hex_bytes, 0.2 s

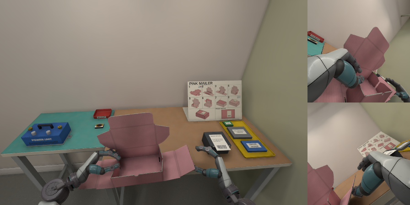R 211 598 435, -80 18 57, 49 -34 80, 72, tips 20 15 155, 30 106 156, 6 110 154. L -180 601 411, 97 21 10, 4 27 -96, 16, tips 26 -44 152, 30 -75 154, 7 -86 155. Base. Head 9 32. Camera 686, 0 53 85, 100 0 0

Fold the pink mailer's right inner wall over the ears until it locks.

8697F28248097EB8455268006A77F68008B27E8800858807800800800800800800E247FA8137FB800800800800800800800800800800800
